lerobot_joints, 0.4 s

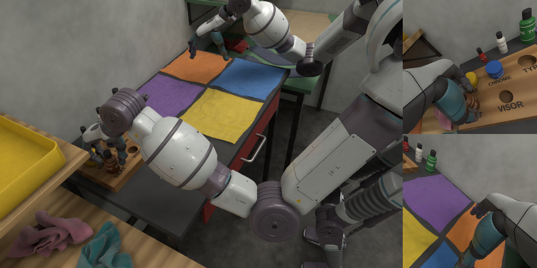R joints 43 26 -9 126 22 -103 22, 644 -241 970, 0 0 -100, 100 0 0, 119, tips 21 -14 152, 30 130 154, 6 130 155. L joints 50 20 -1 101 20 -90 5, 788 329 923, 1 0 -100, -100 0 -1, 49, tips 22 -23 153, 30 -92 155, 6 -92 155. Torso joints 482. Base. Camera 306 802 1560, 26 -68 -68, -95 -30 -7
{"right_j1.pos": 42.6, "right_j2.pos": 25.8, "right_j3.pos": -8.8, "right_j4.pos": 126.2, "right_j5.pos": 22.1, "right_j6.pos": -102.9, "right_j7.pos": 22.2, "right_grip.pos": 100, "right_thumb_x.pos": 21.3, "right_thumb_y.pos": -13.5, "right_thumb_z.pos": 151.9, "right_index_x.pos": 30.0, "right_index_y.pos": 129.5, "right_index_z.pos": 153.6, "right_middle_x.pos": 5.7, "right_middle_y.pos": 130.2, "right_middle_z.pos": 154.5, "left_j1.pos": 50.2, "left_j2.pos": 20.3, "left_j3.pos": -1.5, "left_j4.pos": 100.5, "left_j5.pos": 19.7, "left_j6.pos": -89.6, "left_j7.pos": 4.9, "left_grip.pos": 41, "left_thumb_x.pos": 21.6, "left_thumb_y.pos": -22.9, "left_thumb_z.pos": 153.4, "left_index_x.pos": 29.7, "left_index_y.pos": -92.0, "left_index_z.pos": 154.7, "left_middle_x.pos": 6.0, "left_middle_y.pos": -92.5, "left_middle_z.pos": 154.5, "t1.pos": 482.3, "forward.pos": 0.0, "left.pos": 0.0, "turn_left.pos": 0.0}

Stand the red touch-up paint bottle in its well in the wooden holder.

{"right_j1.pos": 42.6, "right_j2.pos": 25.8, "right_j3.pos": -8.8, "right_j4.pos": 126.2, "right_j5.pos": 22.1, "right_j6.pos": -102.9, "right_j7.pos": 22.2, "right_grip.pos": 100, "right_thumb_x.pos": 21.2, "right_thumb_y.pos": -13.5, "right_thumb_z.pos": 151.9, "right_index_x.pos": 30.0, "right_index_y.pos": 129.5, "right_index_z.pos": 153.6, "right_middle_x.pos": 5.7, "right_middle_y.pos": 130.2, "right_middle_z.pos": 154.5, "left_j1.pos": 50.8, "left_j2.pos": 20.4, "left_j3.pos": -1.5, "left_j4.pos": 100.9, "left_j5.pos": 19.9, "left_j6.pos": -90.5, "left_j7.pos": 5.0, "left_grip.pos": 41, "left_thumb_x.pos": 21.4, "left_thumb_y.pos": -23.6, "left_thumb_z.pos": 153.5, "left_index_x.pos": 29.7, "left_index_y.pos": -92.1, "left_index_z.pos": 154.6, "left_middle_x.pos": 6.1, "left_middle_y.pos": -92.8, "left_middle_z.pos": 154.5, "t1.pos": 482.3, "forward.pos": 0.0, "left.pos": 0.0, "turn_left.pos": 0.0}
